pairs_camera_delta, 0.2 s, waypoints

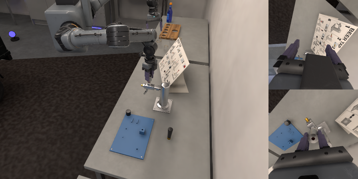R 98 -80 1215, 1 76 65, 66 -49 56, 33. L 161 -470 1470, 12 83 55, 99 -11 -6, 94. Base. Camera 942, -1 -76 -64

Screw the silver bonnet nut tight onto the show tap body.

R: position x=+0 y=+3 z=+2 grip=-32 | L: position x=+0 y=+0 z=+0 | base forward=+0 left=+0 turn_left=+0.0
